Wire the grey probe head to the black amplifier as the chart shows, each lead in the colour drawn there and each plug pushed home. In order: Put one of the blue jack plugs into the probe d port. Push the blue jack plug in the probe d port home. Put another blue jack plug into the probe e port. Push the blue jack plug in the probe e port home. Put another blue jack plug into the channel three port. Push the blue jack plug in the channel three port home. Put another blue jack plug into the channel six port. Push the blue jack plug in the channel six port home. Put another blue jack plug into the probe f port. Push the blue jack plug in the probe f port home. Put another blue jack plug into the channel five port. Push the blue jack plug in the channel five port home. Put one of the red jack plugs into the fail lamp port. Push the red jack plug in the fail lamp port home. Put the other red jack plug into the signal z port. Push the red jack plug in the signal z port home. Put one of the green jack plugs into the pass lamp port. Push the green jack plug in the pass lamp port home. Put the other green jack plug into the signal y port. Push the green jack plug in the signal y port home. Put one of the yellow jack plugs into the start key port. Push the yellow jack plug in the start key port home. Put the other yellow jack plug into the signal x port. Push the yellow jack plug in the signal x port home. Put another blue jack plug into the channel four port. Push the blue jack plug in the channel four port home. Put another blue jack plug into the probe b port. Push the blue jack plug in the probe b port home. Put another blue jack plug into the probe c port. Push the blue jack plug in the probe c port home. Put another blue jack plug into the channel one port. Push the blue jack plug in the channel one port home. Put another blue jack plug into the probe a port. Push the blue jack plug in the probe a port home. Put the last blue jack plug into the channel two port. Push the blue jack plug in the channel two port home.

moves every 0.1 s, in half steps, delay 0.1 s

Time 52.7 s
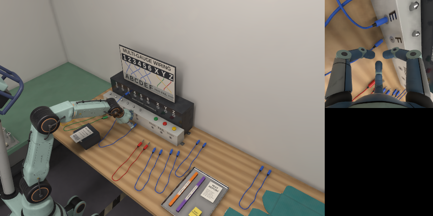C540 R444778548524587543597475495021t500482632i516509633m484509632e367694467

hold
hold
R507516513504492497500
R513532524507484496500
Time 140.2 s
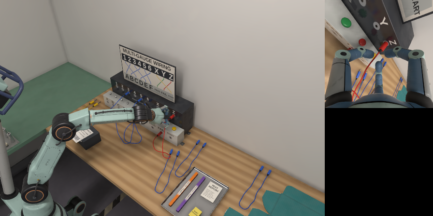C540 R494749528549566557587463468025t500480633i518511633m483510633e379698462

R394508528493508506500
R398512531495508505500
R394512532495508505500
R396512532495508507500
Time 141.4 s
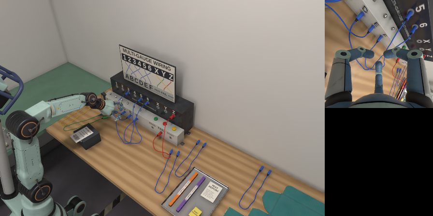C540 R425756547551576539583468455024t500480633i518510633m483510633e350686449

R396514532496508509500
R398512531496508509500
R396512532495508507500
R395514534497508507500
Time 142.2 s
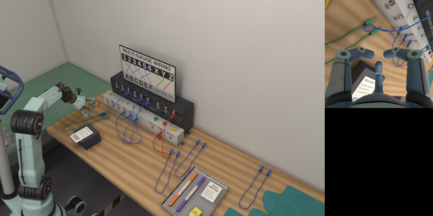C540 R379761561548583529580472447024t500480633i518510633m483510633e352688459

R399518533495510507500
R423542532498508509500
R451566531497506507500
R484568522497504505500
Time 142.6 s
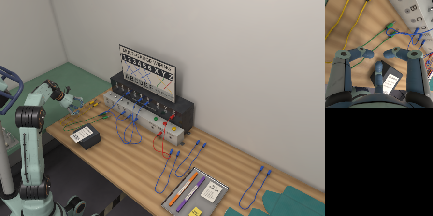C540 R360768568546586523577474442024t500480633i518510633m483510633e348692472

R505558513
R509532504
hold
hold
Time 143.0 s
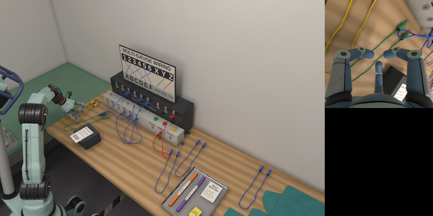C540 R360778570545587522577475441024t500480633i518510633m483510633e348694476

hold
R522516510
R543532518500496500500t500502499i496498498m504498498
R549540520t500503500i498499500m502499500
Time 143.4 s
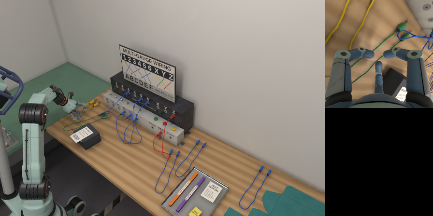C540 R365782572545587522578475442023t500480632i517510633m483510632e349695478

R546542517502496500500t500503498i495497497m505497497
R531540512t500501501i500500501m500500501
R513534505500498500500t500502499i496498498m503498498
R502528502t500500501i501501501m498501501
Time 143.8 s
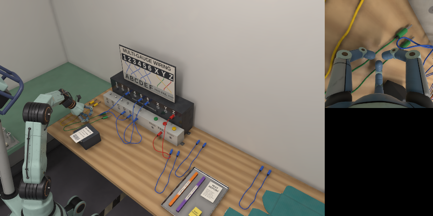C540 R371790575544587523579475444017t500483632i514508632m486508631e350697482

R500520500t500504500i497498501m503498501
R500510500t500504501
R500504500t500504501i496498501
R500504500t500504500i496497500m504498500
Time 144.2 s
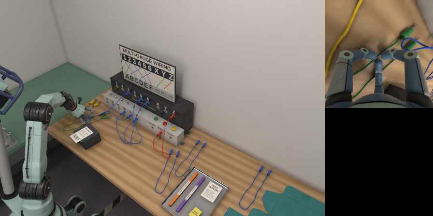C540 R371793575544587523579475444010t500487633i511506633m489506632e350698483

Rt500505500i495497500m504498500
R500504500i495497500m504497500
R500504500t500504500i495497500m504497500
R500504500t500505500m504497500
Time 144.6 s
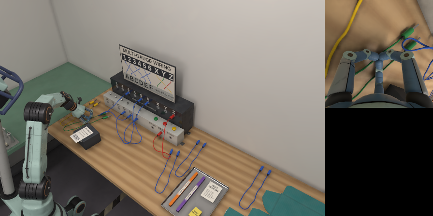C540 R371793574544587523579475444000t500492633i507504634m493505633e350698483

Rt500502499i496498497m502498498
Rt500506496i491495493m507495494
Rt500509493i486492488m512492490
Rt500510493i485491488m513491489
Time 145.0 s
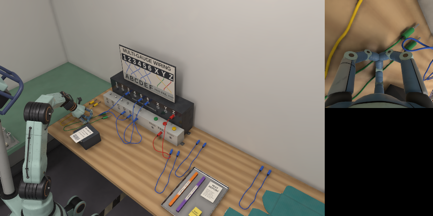C540 R371793574544587523579475444000t500493633i505503633m494505633e350698483

Ri486492488
R498502500
R485502497497502507500
R470500492495506513500
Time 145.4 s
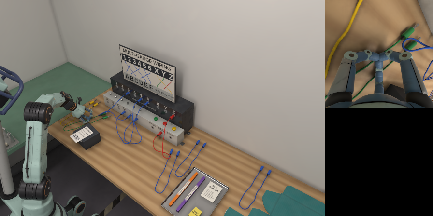C540 R370793574543588522579476444000t500493633i505503633m494505633e350698483

R456496487493510516500
R452494484492510518500t500508494i488493490m511492491
R450494484490510522500t500506496i492495493m507495494
R452494485492510522500t500505497i493496495m506495496
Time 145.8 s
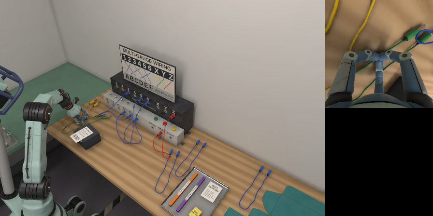C540 R360793571532594514577483439000t500493633i505503633m494505633e349698483

R459494488493510518500
R469496490495508513500
R482498493
R493500497498500502500
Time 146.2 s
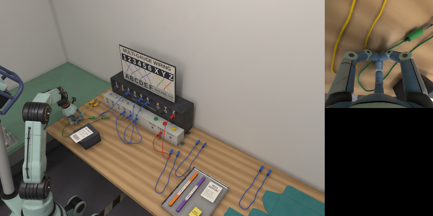C540 R353792568523597509575488435000t500493633i506503634m494505633e349697482

Rt500501498i497498496m502498497
Rt500493500i506503498m495502499
Rt500488500i511506499m489505500
Rt500489500i511507499m490506500
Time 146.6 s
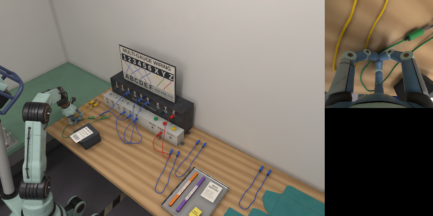C540 R352792568523597509576488436008t500487633i510505632m490506632e349697482

Rt500493500i507505501
hold
hold
R500494500i501500500
R500470500
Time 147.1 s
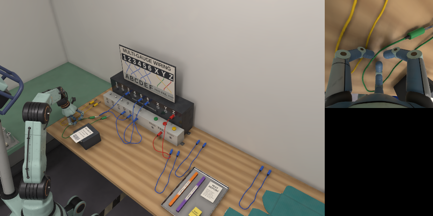C540 R352792568523597509576488436024t500480633i517510633m483510632e349697482

R505444503502500498500
R527434513507496484500
R550440522510492471500
R554460525511492467500
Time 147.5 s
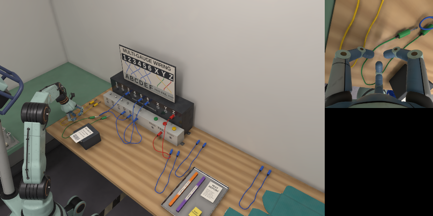C540 R357780570530595513576484437024t500480633i518510633m483510632e349695479

R547478521512492469500
R529490512508494480500
hold
hold
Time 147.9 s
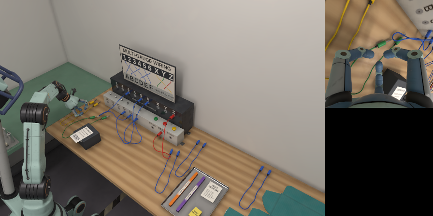C540 R365775574545587520575475439024t500480633i518510633m483510632e349695478

hold
hold
R511514504500508500500
R524528507500518500500
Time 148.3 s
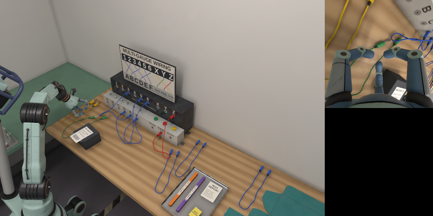C540 R366776574546587520574475437024t500480633i518510633m483510632e349696479

R533538510500524500500
R535544509500526500500
R530542508500524500500
R524538505500518500500
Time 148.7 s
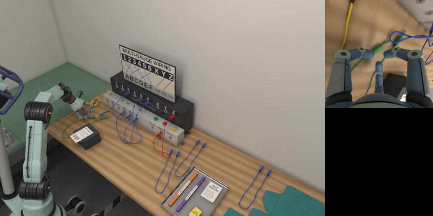C540 R373785576548587510561475425024t500480633i518510633m483510632e349700487

R513532503
R504530501
R500524500
R500518500t500505500i495498500m504497500
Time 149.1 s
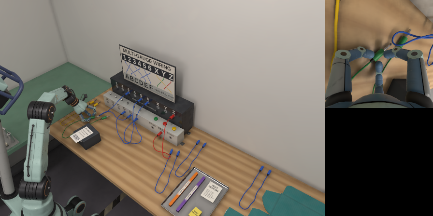C540 R375792576549587509558475423024t500480633i518510633m483510632e350703490

R500510500
R500506500500502500500t500505500
R500508500t500499500i495497500m500499500
R500510500
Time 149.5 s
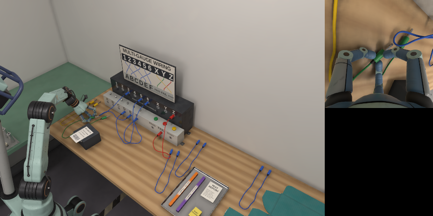C540 R375792576549587509558475422019t500483633i517509633m486508633e350703491

R500512498
Rt500503498i496499498m503498498
Rt500506497i493497496m506497496
R498512500t500504498i494498497m505498497
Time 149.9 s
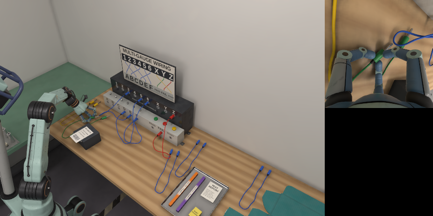C540 R375792576549586509558475422018t500484632i517509632m486508632e350703491

hold
Ri494497499m504496498
R500506500t500503498m504496497
R500494500t500504498m505495497
R500480500i495497500m506495496
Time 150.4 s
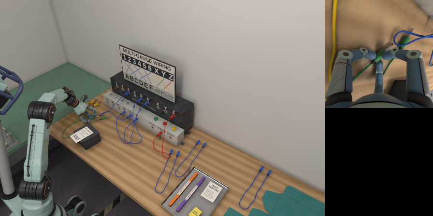C540 R375792576549587509558475422016t500484632i514508630m487508632e350703491

R500468500500498500500t500506497i496498499m507494495
R500460500502494498500t500507496i497498499m508493494
R498452502501486494500
R499442506502478489500i498499500
